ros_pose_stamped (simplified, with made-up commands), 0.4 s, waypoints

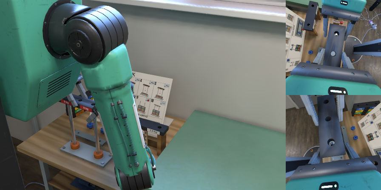R 396 40 238, 1 65 -76, 100 -2 1, 76. L 398 120 285, -1 -49 -87, -100 2 0, 56. Base. Camera -443 -647 920, 77 42 -48, 48 -88 -1
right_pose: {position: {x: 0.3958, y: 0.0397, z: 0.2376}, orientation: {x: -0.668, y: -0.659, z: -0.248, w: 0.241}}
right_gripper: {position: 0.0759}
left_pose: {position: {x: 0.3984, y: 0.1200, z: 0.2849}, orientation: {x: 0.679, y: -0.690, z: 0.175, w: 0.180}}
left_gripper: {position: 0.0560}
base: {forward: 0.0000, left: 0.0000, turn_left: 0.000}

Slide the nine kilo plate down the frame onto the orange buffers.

right_pose: {position: {x: 0.3956, y: 0.0391, z: 0.2378}, orientation: {x: -0.668, y: -0.659, z: -0.249, w: 0.241}}
left_pose: {position: {x: 0.3980, y: 0.1202, z: 0.2651}, orientation: {x: 0.679, y: -0.690, z: 0.174, w: 0.180}}
left_gripper: {position: 0.0460}
